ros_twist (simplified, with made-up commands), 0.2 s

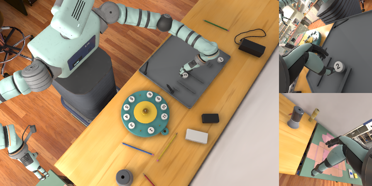R 361 -481 263, 1 0 -100, 94 -34 1, 81, tips 13 -10 103, 18 89 104, 3 90 105. L 561 336 64, 0 -2 -100, 45 89 -2, 41, tips 13 -13 104, 20 -66 105, 6 -66 105. Base. Camera 718 -311 1198, -23 31 -92, 79 61 1

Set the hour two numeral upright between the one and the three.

right_twist: {linear: {x: 0.000, y: 0.000, z: 0.000}, angular: {x: 0.00, y: 0.00, z: 0.00}}
right_gripper: {position: 0.081}
right_thumb: {thumb_x: 0.000, thumb_y: 0.000, thumb_z: 0.000}
right_index: {index_x: 0.000, index_y: 0.000, index_z: 0.000}
right_middle: {middle_x: 0.000, middle_y: 0.000, middle_z: 0.000}
left_twist: {linear: {x: -0.004, y: 0.033, z: -0.029}, angular: {x: 0.02, y: -0.02, z: -0.42}}
left_gripper: {position: 0.041}
left_thumb: {thumb_x: 0.000, thumb_y: 0.000, thumb_z: 0.000}
left_index: {index_x: 0.000, index_y: 0.000, index_z: 0.000}
left_middle: {middle_x: 0.000, middle_y: 0.000, middle_z: 0.000}
cmd_vel: {linear: {x: 0.000, y: 0.000}, angular: {z: 0.00}}
